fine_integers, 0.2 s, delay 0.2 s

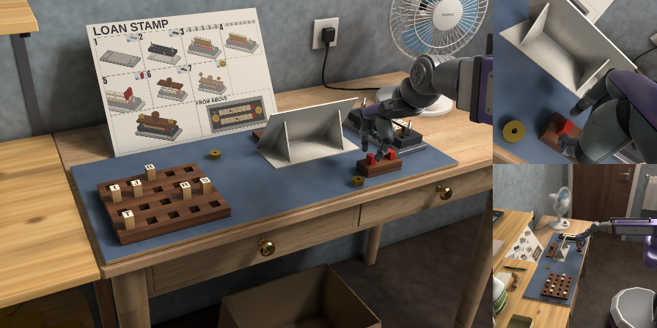R 650 -11 64, 0 0 -100, 100 6 0, 11, tips 15 27 122, 16 69 123, 6 36 87, -9 32 78, -18 32 71. Base. Camera -113 588 566, 80 -33 -50, -38 -93 1
64956,-1089,6401,21459,22901,51,1061,1507,2705,12173,1551,6906,12297,610,3626,8672,-885,3156,7841,-1833,3210,7057,0,0,0

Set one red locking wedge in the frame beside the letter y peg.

64909,-1040,5426,21563,22814,25,976,1512,2844,12175,1550,6754,12297,629,3555,8587,-898,3140,7781,-1801,3159,7002,3,-6,0
